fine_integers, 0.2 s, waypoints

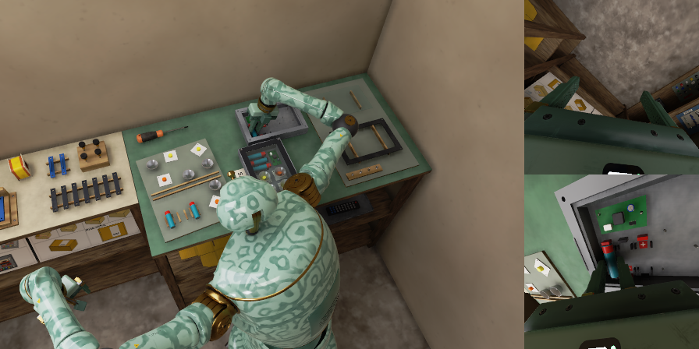R 492 -449 837, 18 25 -95, -56 -77 -31, 21. L 525 439 880, -1 -1 -100, -1 100 -1, 110. Base. Camera -64 423 2138, 27 -46 -85, -82 -56 5
49158,-44856,83694,-27001,8820,-1356,2099,52521,43943,88002,112,-31364,146,11000,0,0,0

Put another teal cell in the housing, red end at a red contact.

49001,-44492,86135,-27007,8820,-1363,2799,52517,43971,87981,111,-31363,152,11000,-12,4,-5
